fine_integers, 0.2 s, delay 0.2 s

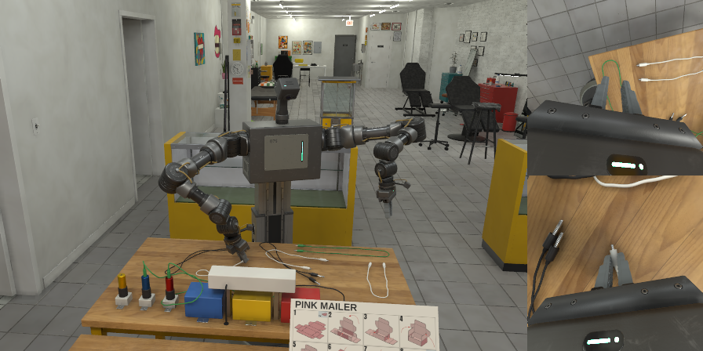R 339 -249 18, -20 37 -91, 88 47 0, 10. L 423 392 204, 10 10 -99, 71 -70 0, 23. Base. Camera 2046 -579 943, -93 23 -30, 24 97 0
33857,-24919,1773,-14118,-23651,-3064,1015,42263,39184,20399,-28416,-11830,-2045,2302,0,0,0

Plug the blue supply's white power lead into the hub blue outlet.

35392,-25341,5603,-14875,-23248,-3224,22,42257,39188,20403,-28416,-11831,-2044,2302,15,0,4
